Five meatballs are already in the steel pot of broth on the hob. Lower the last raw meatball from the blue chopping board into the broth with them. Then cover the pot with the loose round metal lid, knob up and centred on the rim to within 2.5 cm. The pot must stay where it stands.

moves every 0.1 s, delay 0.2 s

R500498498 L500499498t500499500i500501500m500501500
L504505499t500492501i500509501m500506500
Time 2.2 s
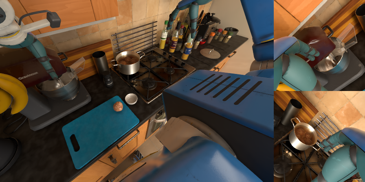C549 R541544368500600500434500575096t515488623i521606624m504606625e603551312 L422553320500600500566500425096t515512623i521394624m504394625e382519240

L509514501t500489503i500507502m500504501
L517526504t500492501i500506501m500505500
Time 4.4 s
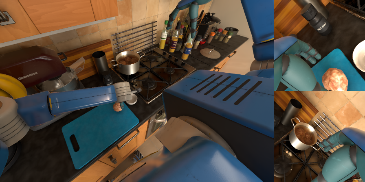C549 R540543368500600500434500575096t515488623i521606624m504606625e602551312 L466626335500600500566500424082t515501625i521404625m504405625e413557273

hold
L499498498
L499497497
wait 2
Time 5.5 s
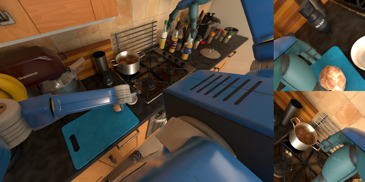C549 R540543368500600500434500575096t515488623i521606624m504606625e602551312 L466631335500600500566500425082t515501625i521404625m504405625e414559272

L500515498t500490500i500511500m500512500e506507501
L500507499t500488500i500511500m500512500e504503501
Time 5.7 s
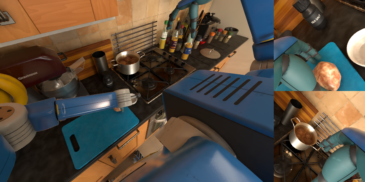C549 R540543368500600500434500575096t515488623i521606624m504606625e602551312 L466637335500600500566500425076t515499625i521408626m504408625e414562272

Lt500493500i500506500m500503500
Lt500496500i500502500
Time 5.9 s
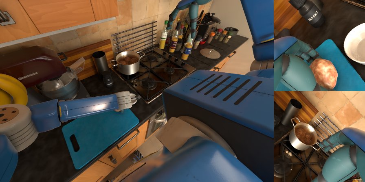C549 R540544368500600500434500575096t515488623i521606624m504606625e602551312 L466640335500600500566500424061t515492624i521416625m504417625e415564272

Lt500498500i500504500m500504500
Lt500496500i500505500
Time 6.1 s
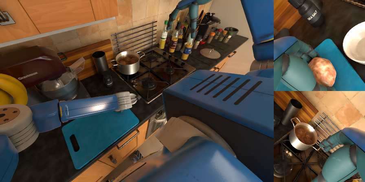C549 R540544368500600500434500575096t515488623i521606624m504606625e602551312 L466640335500600500566500424053t515488624i521419626m504420625e415564272

hold
Lt500495500i500504500m500502500
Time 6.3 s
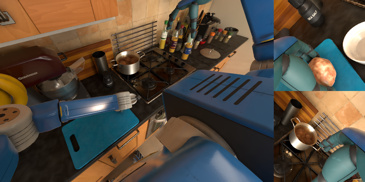C549 R540544368500600500434500575096t515488623i521606624m504606625e602551312 L466640335500600500566500424052t515488624i521420626m504421625e415564272

hold
Lt500495500
Lt500499500i500501500
Lt500494499i500505499m500502499
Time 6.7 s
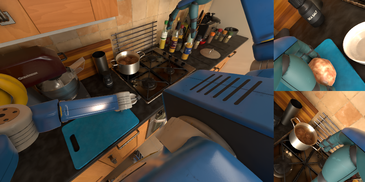C549 R540544368500600500434500575096t515488623i521606624m504606625e602551312 L466640335500600500566500424048t515487625i521423626m504423625e415564272

L499493498t501489498i500508498m500504499
L499483497t501485498i500510498m500505499
L496470495i500509499
L490459491t501488498i499508499m500505499
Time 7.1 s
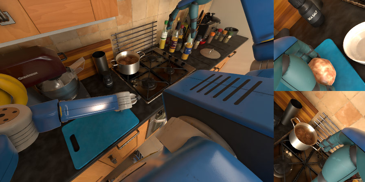C549 R540544368500600500434500575096t515488623i521606624m504606625e602551312 L466640334500600500566500424045t515485624i521424625m504424625e415564272

L482454485t500491499m500504500e477473493
L476454480t500494500i500505500e470471487
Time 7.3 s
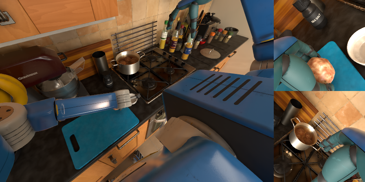C549 R540544368500600500434500575096t515488623i521606624m504606625e602551312 L465634334500600500565500424040t515481624i521427625m504426625e413561271

L473455477t500496500i500504500e468472483
L472457476499499500500t500496500e470475481
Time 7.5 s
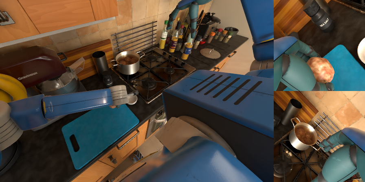C549 R540544368500600500434500575096t515488623i521606624m504606625e602551312 L462625331500600500566500424038t516480624i521427625m504427625e408556270

L474461478t500496500i500504500e474477482
Re500499500 L479467481t500496500i500503500m500502500e479480483
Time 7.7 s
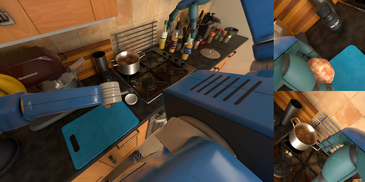C549 R540544368500600500434500575096t515488623i521606624m504606625e602551312 L457617327500600501565500424040t515482624i521427625m504427625e401550266

L484475486t500496500e484485486
L489481490t500496499e491489491
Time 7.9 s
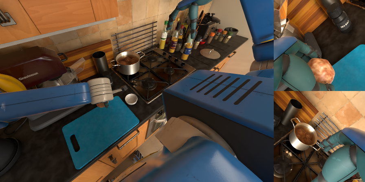C549 R540544368500600500434500575096t515488623i521606624m504606625e603552312 L451609323500600500566500425041t515483625i521427626m504427625e396546262

L493488494i500503499
hold
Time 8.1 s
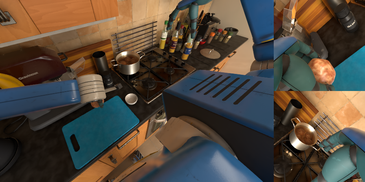C549 R541544368500600500434500575096t515488623i521606624m504606625e603551312 L448603320500600500566500425042t515484625i521427626m504427626e392542259

Lt500496500
Li500502500
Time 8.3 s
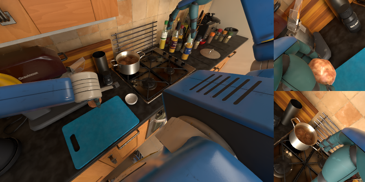C549 R541544368500600500434500575096t515488623i521606624m504606625e603551312 L446601319500600500566500425043t515485624i521427626m504427626e391540258

hold
L500498498
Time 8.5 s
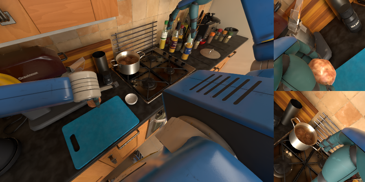C549 R541544368500600500434500575096t515488623i521606624m504606625e603551312 L446601319500600500566500425044t515486625i521427626m504427626e391540258

B500496500
B499488499
B498479499
